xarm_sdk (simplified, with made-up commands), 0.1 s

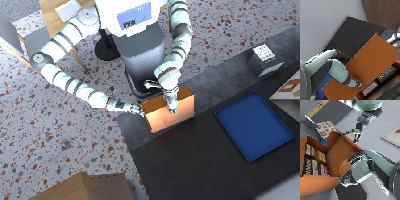R 598 -179 927, 38 44 -82, 53 62 58, 53, tips 13 6 104, 17 72 105, 3 73 106. L 638 -34 986, -34 0 -94, -94 0 34, 57, tips 12 -1 104, 18 -70 105, 3 -70 105. Base. Camera 885 -132 1682, -39 4 -92, 37 92 -12
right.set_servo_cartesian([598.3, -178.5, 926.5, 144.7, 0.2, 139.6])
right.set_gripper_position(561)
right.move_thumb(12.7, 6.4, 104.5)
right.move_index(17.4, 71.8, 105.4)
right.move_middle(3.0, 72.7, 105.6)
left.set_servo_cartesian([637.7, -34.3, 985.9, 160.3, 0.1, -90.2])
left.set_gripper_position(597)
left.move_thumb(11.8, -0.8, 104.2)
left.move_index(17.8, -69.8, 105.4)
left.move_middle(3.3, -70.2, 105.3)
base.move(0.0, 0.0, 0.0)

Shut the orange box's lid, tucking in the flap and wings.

right.set_servo_cartesian([595.0, -176.9, 925.1, 144.7, 0.1, 139.4])
right.set_gripper_position(567)
right.move_thumb(12.8, 6.4, 104.5)
right.move_index(17.6, 71.6, 105.4)
right.move_middle(3.1, 72.6, 105.5)
left.set_servo_cartesian([634.3, -34.8, 974.5, 160.3, 0.1, -90.2])
left.set_gripper_position(441)
left.move_thumb(12.8, -8.3, 104.8)
left.move_index(17.9, -67.3, 105.4)
left.move_middle(3.4, -68.4, 105.3)
